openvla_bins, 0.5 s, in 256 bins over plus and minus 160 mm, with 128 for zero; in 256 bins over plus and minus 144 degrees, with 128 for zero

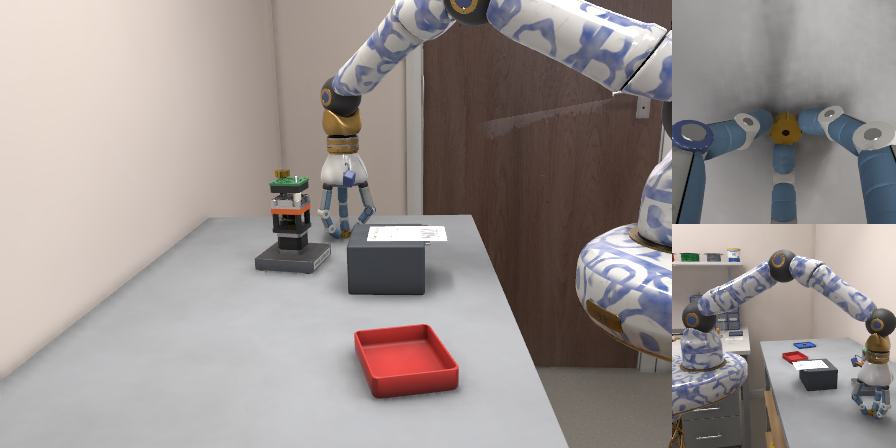R 19 10 1130, 4 97 26, -91 -7 41, 21, tips 0 -18 146, 17 11 147, -15 9 147. Base. Camera 322, -4 -96 -26

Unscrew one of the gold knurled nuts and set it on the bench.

127 106 122 128 128 128 56 128 124 128 131 130 128 124 131 128 128 128 128
